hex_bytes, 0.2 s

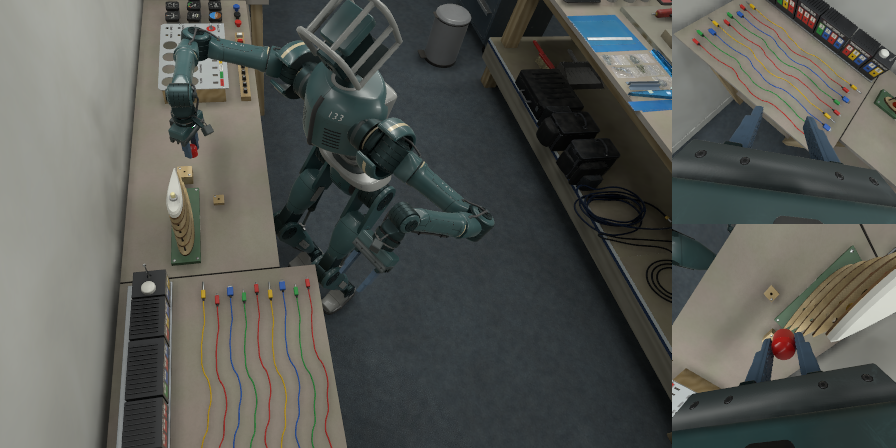R -320 1091 1015, 1 100 1, -35 1 -94, 30. L 158 1075 595, -51 74 -43, -64 0 77, 57. Base. Camera 1357, 9 81 58, 99 -11 0

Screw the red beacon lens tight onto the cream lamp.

89FA257107FE80265FC358008008008008008007AB800800800
